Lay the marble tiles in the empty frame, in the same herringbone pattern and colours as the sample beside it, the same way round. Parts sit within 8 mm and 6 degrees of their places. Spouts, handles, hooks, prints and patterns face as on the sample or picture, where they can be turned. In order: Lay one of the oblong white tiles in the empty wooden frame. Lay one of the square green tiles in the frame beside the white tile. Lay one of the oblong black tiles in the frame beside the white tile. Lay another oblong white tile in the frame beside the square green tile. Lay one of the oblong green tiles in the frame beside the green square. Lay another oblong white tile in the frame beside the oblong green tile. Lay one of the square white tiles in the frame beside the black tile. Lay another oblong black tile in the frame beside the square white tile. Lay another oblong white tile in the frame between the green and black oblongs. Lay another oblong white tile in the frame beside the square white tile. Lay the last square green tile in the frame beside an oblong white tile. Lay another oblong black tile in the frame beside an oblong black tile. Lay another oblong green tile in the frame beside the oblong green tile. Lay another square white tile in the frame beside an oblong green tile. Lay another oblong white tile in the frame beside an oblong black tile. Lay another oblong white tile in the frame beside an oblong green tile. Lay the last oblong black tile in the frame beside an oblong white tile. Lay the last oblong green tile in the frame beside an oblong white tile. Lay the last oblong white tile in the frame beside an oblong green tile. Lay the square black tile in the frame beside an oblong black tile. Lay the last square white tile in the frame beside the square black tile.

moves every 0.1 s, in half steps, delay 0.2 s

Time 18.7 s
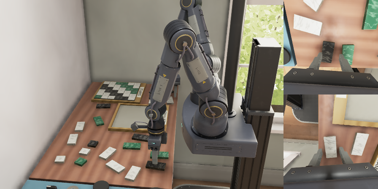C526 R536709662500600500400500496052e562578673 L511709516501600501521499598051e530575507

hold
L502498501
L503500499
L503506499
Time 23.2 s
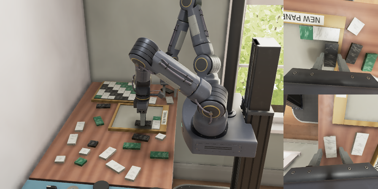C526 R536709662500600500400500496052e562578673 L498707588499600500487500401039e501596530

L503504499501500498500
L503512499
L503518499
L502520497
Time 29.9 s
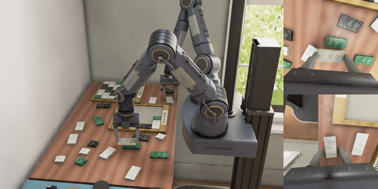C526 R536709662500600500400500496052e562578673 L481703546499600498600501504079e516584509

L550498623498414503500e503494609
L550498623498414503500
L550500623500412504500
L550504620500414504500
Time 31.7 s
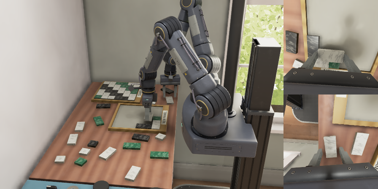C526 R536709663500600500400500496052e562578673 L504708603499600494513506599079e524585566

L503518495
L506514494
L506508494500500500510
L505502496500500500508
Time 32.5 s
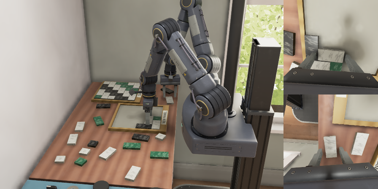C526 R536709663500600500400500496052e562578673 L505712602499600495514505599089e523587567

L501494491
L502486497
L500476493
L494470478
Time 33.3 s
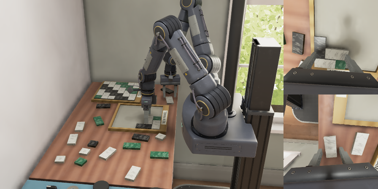C526 R536709663500600500400500496052e562578673 L501706593500600496513504599087e523582558

L456498378504498500500
L453504375504498500500
L458510382
L461516393502498501500
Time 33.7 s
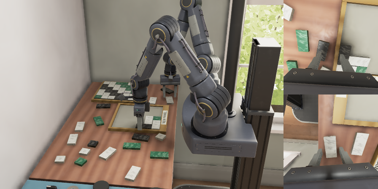C526 R536709662500600500400500496052e562578673 L493705573500600498512502599052e520579544

L469518414502498501500
L478516438
L488510465500498500500
L495504485
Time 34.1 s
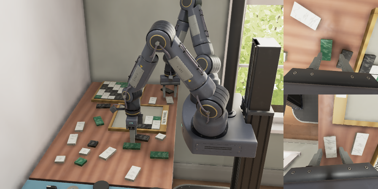C526 R536709662500600500400500496052e562578673 L485709552500600500511500599052e515581528

hold
L503500499
L503500499
L503504499
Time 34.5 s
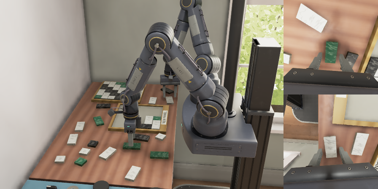C526 R536709662500600500400500496052e562578673 L484709550500600500510500600052e515582527

L502514501
L502522501
L500522500
L500518500
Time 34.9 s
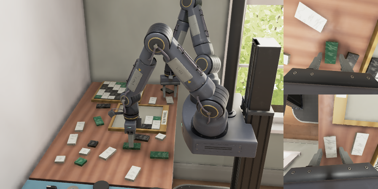C526 R536709662500600500400500496052e562578673 L485711550500600500510500600052e514582528

L501512498
L501506498
hold
hold
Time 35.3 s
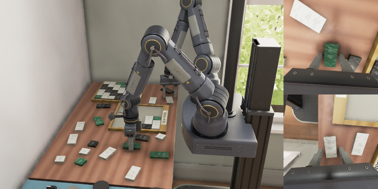C526 R536709662500600500400500496052e562578673 L484715550500600500510500600052e511585530

L503498499500500500478
hold
hold
hold
hold
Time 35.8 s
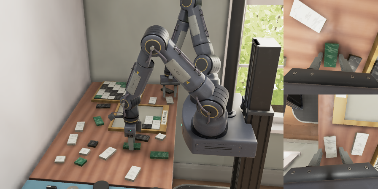C526 R536709662500600500400500496052e562578673 L485715550500600500510500600039e511585530

hold
L501496498
L501482498
L502464501
L506452513
L514452527
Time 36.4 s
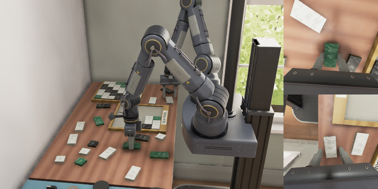C526 R536709662500600500400500496052e562578673 L484713550500600500510500600039e513583528

L522460550497502501500
L530472571
L537486590496502500500
L541494599496502500500
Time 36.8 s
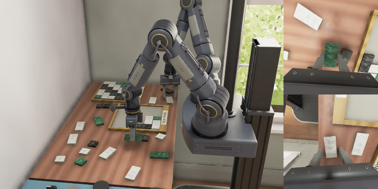C526 R536709662500600500400500496052e562578673 L487704557500600499510501599039e519578533

L544496605495502501500e511506579
L544498605495502501500
L544498605
L543500604497502501500
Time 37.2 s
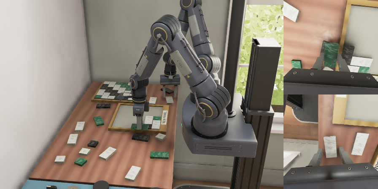C526 R536709663500600500400500496052e562578673 L495703575499600496511504599039e522578545

L544500605496500500500
L544504603496502500500
L541508596497502501500
L534514580497502501500
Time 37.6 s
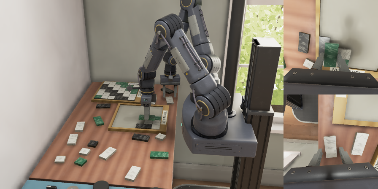C526 R536709663500600500400500496052e562578673 L505703600499600491512509599039e527583565

L524514558497500501500
L517512538
L510506518
L504500505
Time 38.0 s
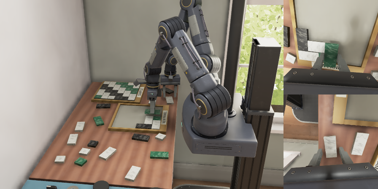C526 R536709663500600500400500496052e562578673 L511706614499599489513511598039e530587574

hold
hold
hold
hold
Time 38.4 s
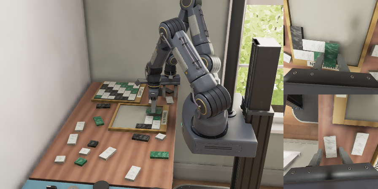C526 R536709663500600500400500496052e562578673 L512707617499599489513511599039e530588576

L502498497
hold
L500498496
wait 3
R502508497 L503506499
R502518497 L504512500
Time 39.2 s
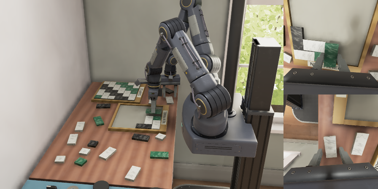C526 R536709663500600500400500496052e562578673 L512707616499599489513511599039e530588576

R502524497 L503518499
R501522498 L503520499
R501516498 L503518495
R503508499500500500479 L504510493500500500510
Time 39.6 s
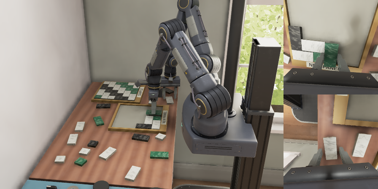C526 R536713662500600500400500496052e556580675 L512710617499599489513511599039e529590578

L504504493500500500508
L504500498
hold
hold
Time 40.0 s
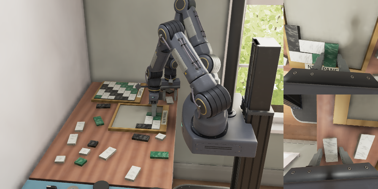C526 R536715662500600500400500496051e555581675 L512712616499599489513511599039e529591579

hold
R501496498
R501482498 L500498493
R499464497502502501500 L500498488
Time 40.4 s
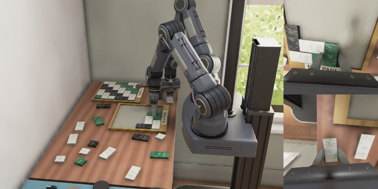C526 R536715662500600500400500496039e555581675 L513712616499599489513511599047e529591579

R500452493502510501500 L501490491
R499450490500522500500 L499480497500500500505
R496462484498538499500 L489472491502494501500
R492474479500554500500 L476470479501488503500
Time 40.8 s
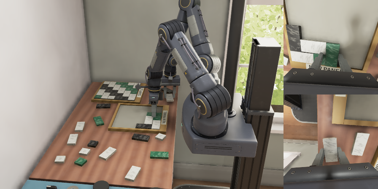C526 R536709662500600501400500499039e562577673 L512712615499599489513511599047e529590578

R486486473500570500500 L454474456501478503500
R487492471500580500500 L435482441502470504500
R485496470500584500500 L415490424504460505500
R486498469500582500500 L406494416502456504500
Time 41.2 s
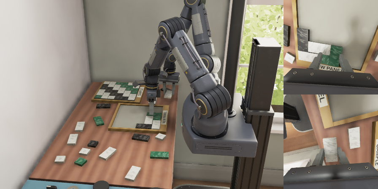C526 R534703659500600500406500534039e566574668 L507706611499599489505511599052e529586573

R487500471500584500500 L401498411503452502500
R487498471500584500500 L400498413504452505500
R485498470500586500500e479500488 L400498410504452505500
R486498469500586500500e478500487 L400498410502454504500
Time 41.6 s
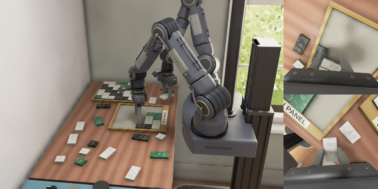C526 R531703653500600500441500580039e562573666 L489705595499600491475508597052e521585563

R486500469500584500500 L400498410502454504500
R487498471499584502500 L400500413502454504500
R487498471500586500500 L399500412502452504500
R487498471500584500500 L402498414503454502500
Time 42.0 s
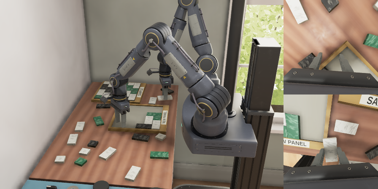C526 R527703646501600500504500600039e556573661 L465705575499600494441505581052e511589551

R486498469500584500500 L401498411503454502500
R487498471500584500500 L403500412503454502500
R487498471500582500500 L404500415502454504500
R487500471500584500500 L400498413502454504500
